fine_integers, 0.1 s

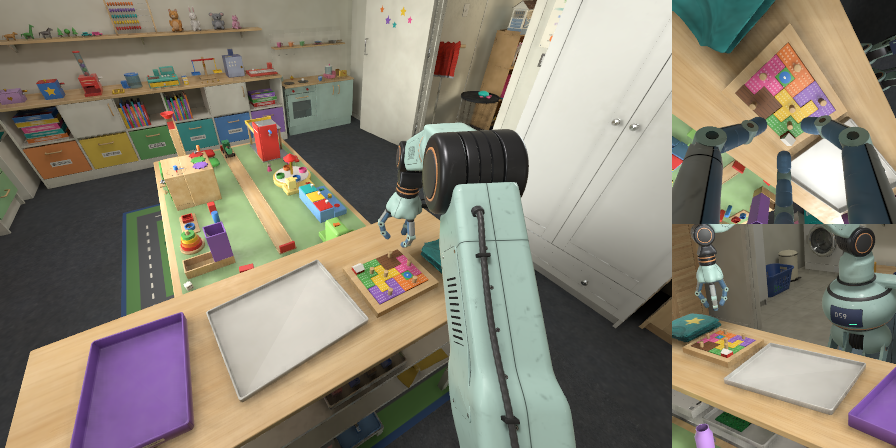R 488 -335 183, -1 2 -100, -29 96 2, 45, tips 0 -31 147, 26 15 147, -26 15 147. Base. Camera 44 164 750, 66 -42 -63, -54 -84 0
48789,-33517,18295,4630,-31041,-303,4485,0,-3063,14689,2626,1510,14654,-2627,1521,14652,0,0,0

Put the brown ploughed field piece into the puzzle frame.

done
